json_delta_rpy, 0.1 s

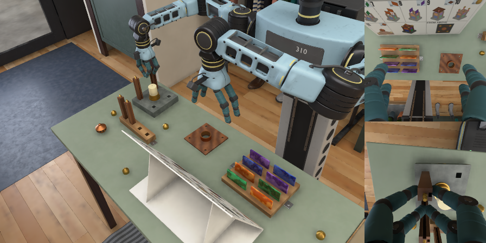R 282 -577 133, 0 0 -100, -8 100 0, 14, tips 19 -15 130, 19 15 131, -19 6 131, -19 -5 131. L 408 -52 314, 0 0 -100, 0 -100 0, 112, tips 19 66 131, 19 -66 131, -19 -66 131, -19 66 131. Base. Camera 902 434 895, -45 -59 -67, -74 67 -10

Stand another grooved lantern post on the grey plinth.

{"right": {"position": {"x": 0.0, "y": 0.0, "z": 0.9}, "grip": 0.00, "thumb": {"thumb_x": 0.0, "thumb_y": -6.0, "thumb_z": 3.0}, "index": {"index_x": 0.0, "index_y": 10.0, "index_z": 5.0}, "middle": {"middle_x": 0.0, "middle_y": 11.0, "middle_z": 7.0}, "ring": {"ring_x": 0.0, "ring_y": -10.0, "ring_z": 7.0}}}
